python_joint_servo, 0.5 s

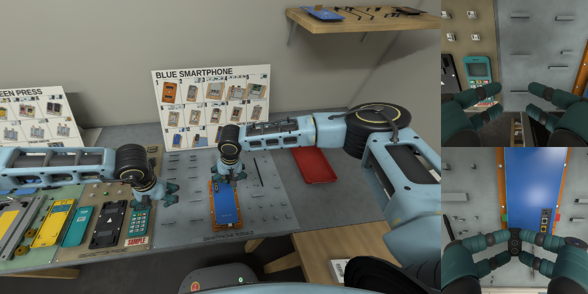R joints 86 28 -109 99 82 -70 -16, 437 -81 37, 0 -1 -100, 1 100 -1, 10, tips 19 -13 109, 19 14 109, -19 14 109, -19 -13 109. L joints 101 48 -121 126 -98 67 -14, 361 157 75, 0 0 -100, -2 -100 0, 34, tips 18 25 110, 19 -25 109, -19 -25 109, -19 25 110. Torso joints 689. Base. Head -8 50. Camera 130 -10 601, 64 -8 -77, -13 -99 0
right.servo_j([1.500, 0.496, -1.904, 1.736, 1.432, -1.227, -0.285])
right.gripper.move(0.010)
right.move_thumb(0.019, -0.013, 0.109)
right.move_index(0.019, 0.014, 0.109)
right.move_middle(-0.019, 0.014, 0.109)
right.move_ring(-0.019, -0.013, 0.109)
left.servo_j([1.760, 0.839, -2.111, 2.199, -1.707, 1.171, -0.236])
left.gripper.move(0.034)
left.move_thumb(0.018, 0.025, 0.110)
left.move_index(0.019, -0.025, 0.109)
left.move_middle(-0.019, -0.025, 0.109)
left.move_ring(-0.019, 0.025, 0.110)
torso.move(0.689)
base.move(0.000, 0.000, 0.000)
head.move(-0.131, 0.872)

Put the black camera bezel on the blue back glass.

right.servo_j([1.456, 0.362, -1.890, 1.720, 1.396, -1.236, -0.157])
right.gripper.move(0.000)
right.move_thumb(0.019, -0.010, 0.108)
right.move_index(0.019, 0.010, 0.107)
right.move_middle(-0.019, 0.010, 0.106)
right.move_ring(-0.019, -0.009, 0.107)
left.move_thumb(0.019, 0.026, 0.110)
left.move_middle(-0.019, -0.025, 0.110)
left.move_ring(-0.019, 0.025, 0.109)
